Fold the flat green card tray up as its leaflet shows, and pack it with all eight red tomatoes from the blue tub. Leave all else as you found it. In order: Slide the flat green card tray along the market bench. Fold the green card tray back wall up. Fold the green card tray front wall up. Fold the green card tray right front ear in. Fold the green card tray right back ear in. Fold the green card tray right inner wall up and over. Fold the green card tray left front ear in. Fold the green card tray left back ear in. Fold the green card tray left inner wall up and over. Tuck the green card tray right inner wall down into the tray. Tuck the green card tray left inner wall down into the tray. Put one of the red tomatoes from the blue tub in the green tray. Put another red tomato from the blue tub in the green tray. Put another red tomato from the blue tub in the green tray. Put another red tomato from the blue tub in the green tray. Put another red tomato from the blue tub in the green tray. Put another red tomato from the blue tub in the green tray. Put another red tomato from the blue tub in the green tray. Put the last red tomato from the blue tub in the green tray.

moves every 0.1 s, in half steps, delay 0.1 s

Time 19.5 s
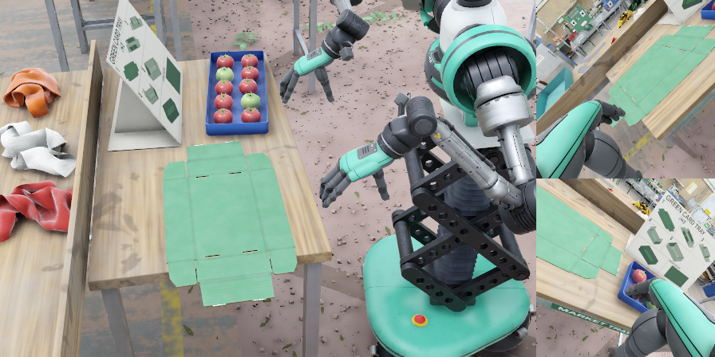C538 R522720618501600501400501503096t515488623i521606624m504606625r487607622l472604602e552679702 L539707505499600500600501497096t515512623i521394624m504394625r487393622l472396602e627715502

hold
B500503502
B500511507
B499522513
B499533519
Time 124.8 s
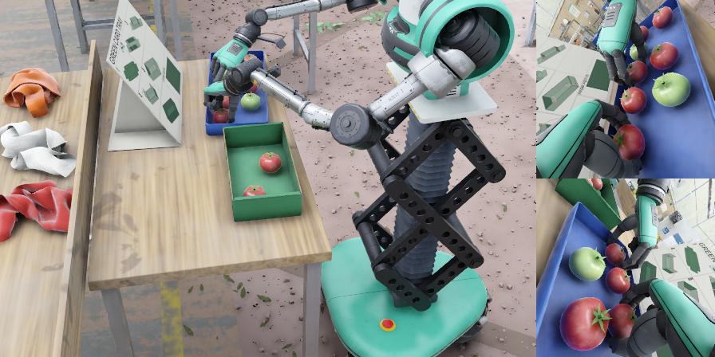C538 R464743672466594495459480411046t515515625i524576626m506576626r490540566l479539560e565695727 L463742633483598497555507417046t515486625i524424626m506424626r490460566l478461559e545701557

Rt501510498i499497499m500498499r500500497l500500497 Lt501491499i500501499m500503499r500500497l500499498
Rt501512498i500496499m500496499l501500497 Lt501487498i500504499m500505499l501500497
R502486499i500495500r500500497l501501497 L500488500t501489499i499505499m500506499r500500497l501499497
R502464499t500511499i499492499m500493499r500500497l501501497 L500466500t500488498i499507499m500508498r500500497l501499498
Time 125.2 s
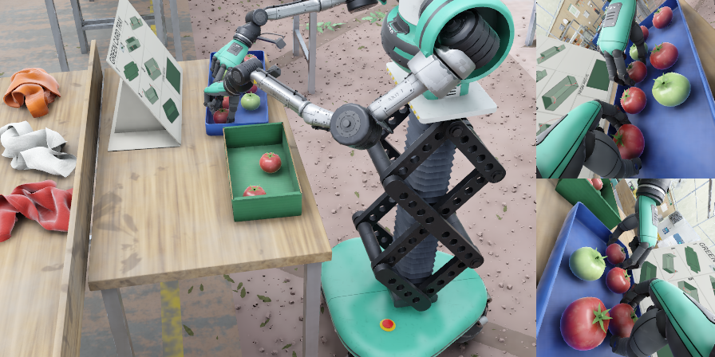C538 R464743672466594495459480411045t516517624i524577625m506576625r490540563l479539557e565695727 L463742633483599497555507417045t515484624i524424625m506423625r490460563l479461557e545701557

R500440500 L499442498r500500497l501499498
R501422498498502501500r500500497l500500498 L501424498502498499500r500500497l500500498
R505420480498504501500 L510420483502494499500r500500497l500500498
R515432445498506499500t500512498r500501497l500501498 L523428455502490499500
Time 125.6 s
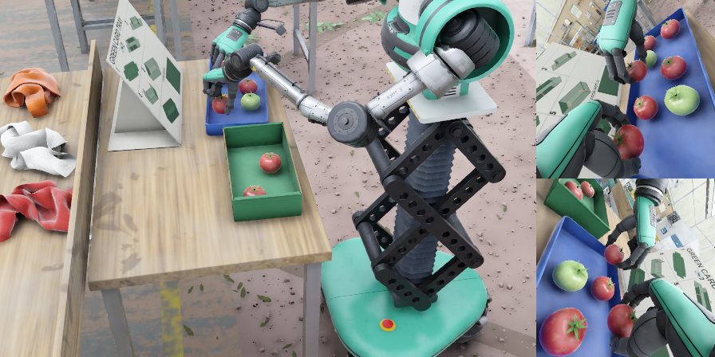C538 R464730672466594494458480411044t515517624i524575625m507575625r490540560l479540554e565690730 L463730633483599498556508418043t515483624i524425625m507425625r490460560l479460554e543699556

R521454412498506499500e480514487 L536452424500488500500r500499497l500499498
R523480391498506501500e477536469 L545480404502490499500
R523496382496506501500r500501498l500501499e474550455 L551498396502490499500
R523500382496506501500e471554445 L555504393502490499500t501489499r499499499l500499499
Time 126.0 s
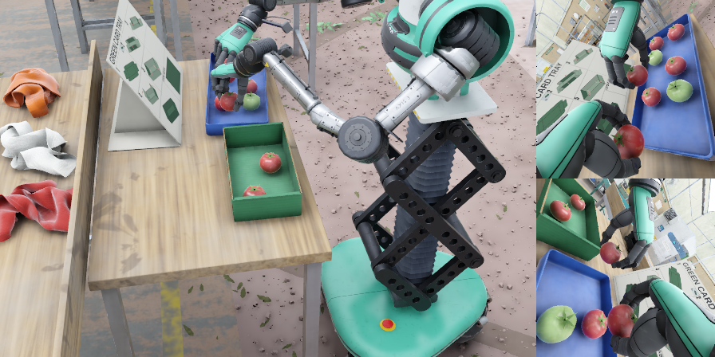C538 R468723653466594495455479413043t515517624i524575625m507575625r490541557l479541552e561692728 L471721617483598498562509422043t515483624i523425625m507425625r490459557l479459552e547701543

R526502384496506499500e471558435 L555504395502490499500e565508407
R526502384498506499500r500502499e470558425 L553504395501490498500e570498410
R525502382498506501500 L553504393501490498500
R525502382498508501500 L553506393501492498500
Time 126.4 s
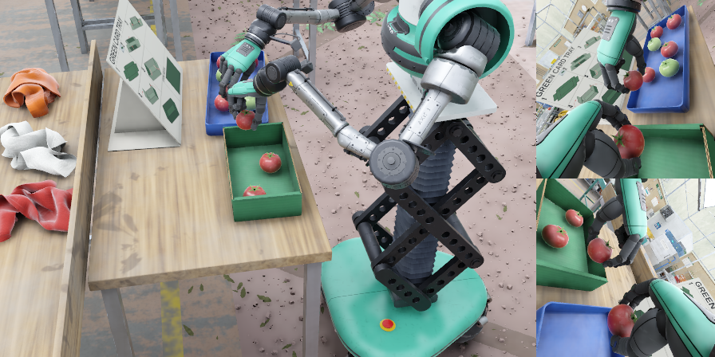C538 R474723628467594495451478416043t515517624i524575625m507575625r490543556l478542551e555704714 L483722595483598498568511427043t515483624i523425625m507425625r490458556l478458551e561703524

R526502384496508501500 L553506393500492500500
R524502386496506501500 L551506396500490500500
R523502397498504501500 L548504405501490498500
R519500413498504501500 L540504422501492498500
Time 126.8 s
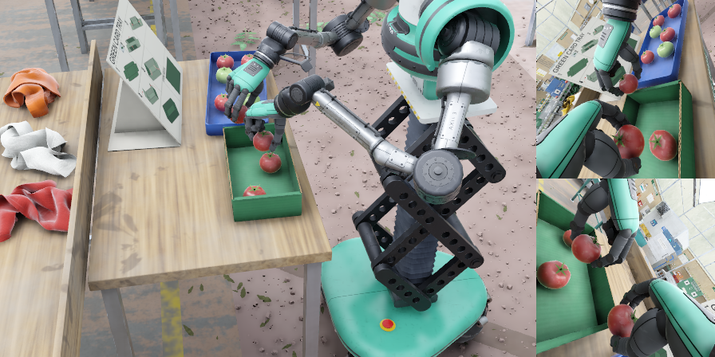C538 R479724604466594494447476419043t515517624i524575625m507575625r490543556l478542551e550713696 L493723573482598498572511432043t515483624i523425625m507425625r490458556l478458551e580699508

R512500441 L528502447
R506500474 L512500476
R501500496
L499500502
